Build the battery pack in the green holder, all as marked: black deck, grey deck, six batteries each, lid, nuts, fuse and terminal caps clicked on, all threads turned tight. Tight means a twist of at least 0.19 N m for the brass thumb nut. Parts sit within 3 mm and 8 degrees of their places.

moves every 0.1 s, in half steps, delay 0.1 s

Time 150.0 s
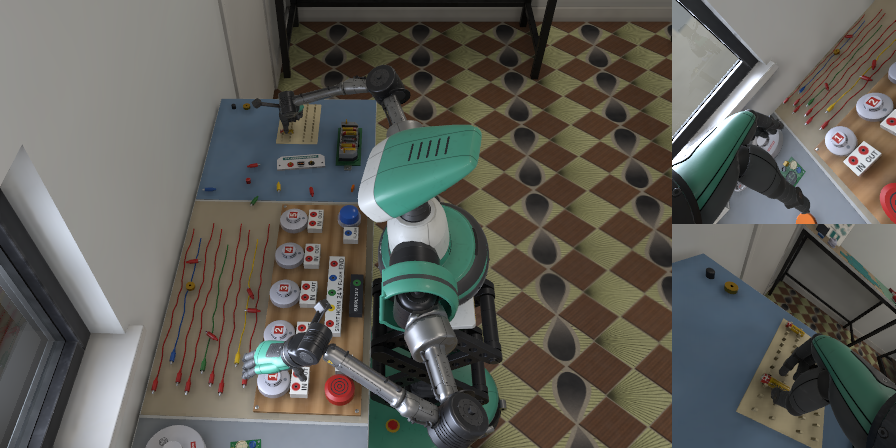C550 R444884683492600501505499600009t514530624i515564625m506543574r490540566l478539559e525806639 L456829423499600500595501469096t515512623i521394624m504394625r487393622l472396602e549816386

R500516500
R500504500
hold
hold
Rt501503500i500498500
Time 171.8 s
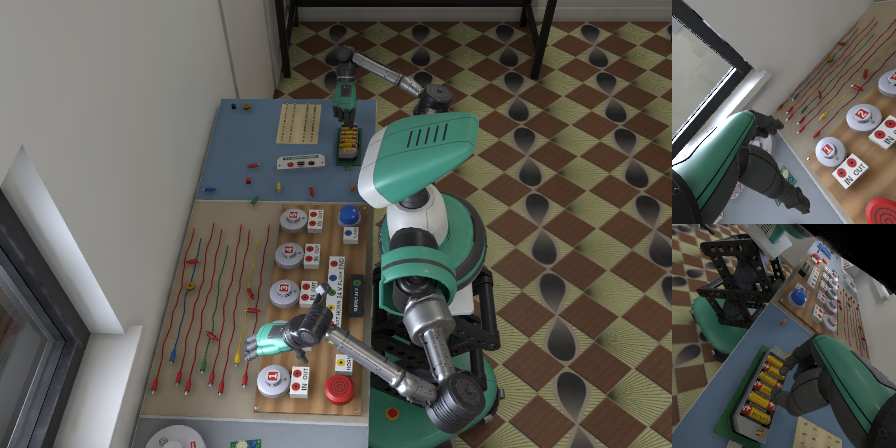C550 R499865666502600501495501400009t515530624i515564625m506544574r490541566l478539560e563831647 L456829434499600500595501470096t515512623i521394624m504394625r487393622l472396602e549817396

Rt499483503i501519503m499502521
Rt500469501i504531501m498523542
Rt500465498i506533498m498552545
Rt501473496i506524496m501558529
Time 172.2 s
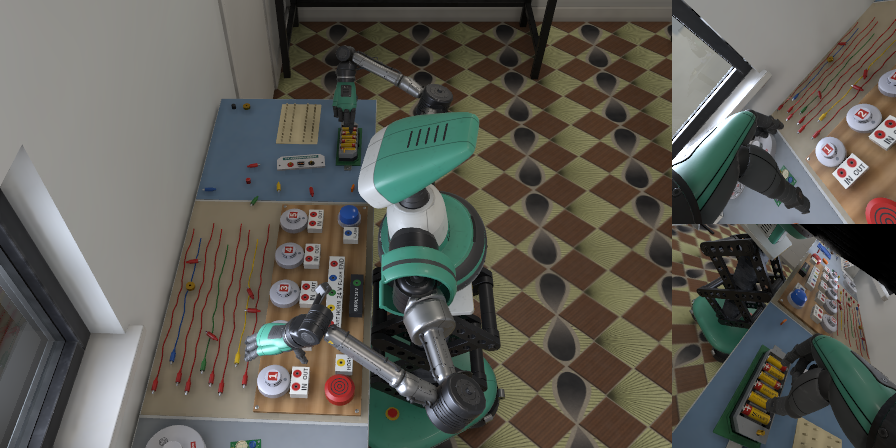C550 R499865666502600501495501400048t515508627i517588628m505553607r490541566l478539560e563831647 L456829434499600500595501469096t515512623i521394624m504394625r487393622l472396602e549817396

Ri505512497m502538509
Rm502519500
hold
hold
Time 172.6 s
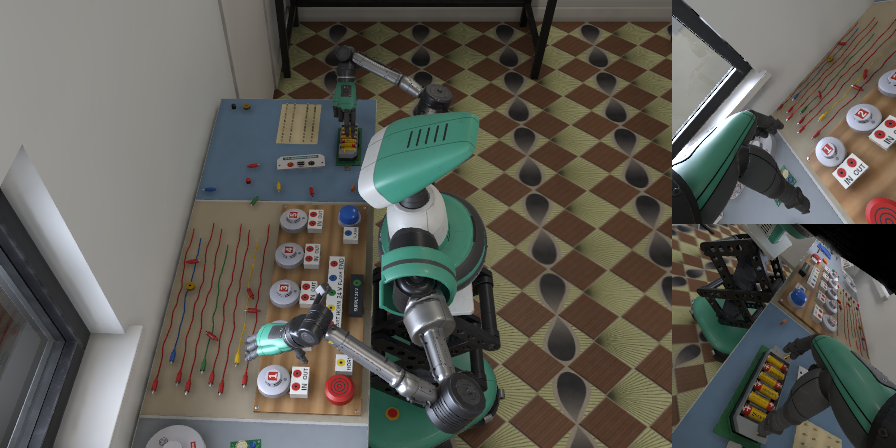C550 R499865666502600501495501400096t515488623i523606624m506604625r490541566l478539560e563831647 L456829434499600500595501469096t515512623i521394624m504394625r487393622l472396602e549817396

hold
hold
R476502487500498500500t500511501i500491501m500495500
R448506473500496500500t500516501i500486501m500489500
R419510462500492500500t499516501i500485501m500488500e447488517
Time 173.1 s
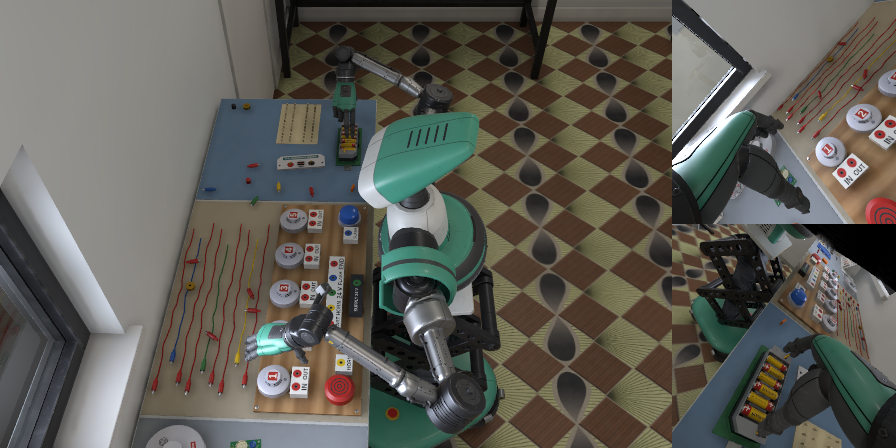C550 R498865665502600501495501400096t516489623i523604625m506606625r490541566l478539560e562831648 L456829434499600500595501469096t515512623i521394624m504394625r487393622l472396602e549817396

R403512456500492500500t499507500i500495500m500488500
R398516451500492500500t500504500i500496500m500495500
R399522450500492500500m500495500
R402536454499492502500t500505500m500499500
